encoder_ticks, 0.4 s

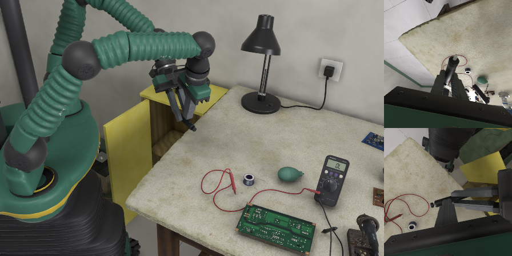R joints -1 29 23 71 3 83 -7, 502 -7 965, -12 22 -97, -46 85 25, 0. L joints 66 25 83 117 11 33 -59, 485 26 937, 30 -57 -76, 88 47 -1, 18. Torso joints 472. Base. Camera 458 -1050 1629, 4 82 -56, 100 -4 2
2038,2381,2312,2852,2087,2998,1964,0,2801,2329,2997,3382,2171,2424,1378,18,472,0,0,2048

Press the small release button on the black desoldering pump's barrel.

2041,2385,2312,2870,2090,2980,1959,0,2802,2329,2998,3383,2172,2424,1378,0,472,0,0,2048
